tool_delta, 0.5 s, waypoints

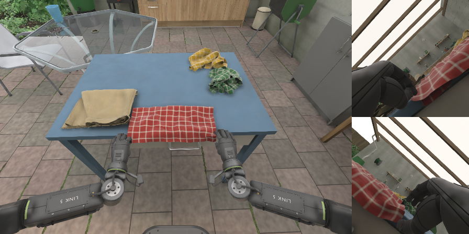R 167 539 335, -9 58 81, -6 -82 57, 36, tips 13 15 104, 18 63 105, 3 64 105, -11 64 102, -23 66 91. L -188 542 325, -3 62 78, 3 78 -62, 0, tips 12 -48 95, 17 -38 98, 4 -39 95, -10 -62 102, -23 -64 92. Base. Head 0 50. Camera 1344, 0 77 64, 100 0 0

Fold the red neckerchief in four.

R500485479493500500501t500500500i500500500m501501500r500500500l500500500 L496506474491501502532t499531509i501476508m499477511r500500500l499501501 B500500500 E500499
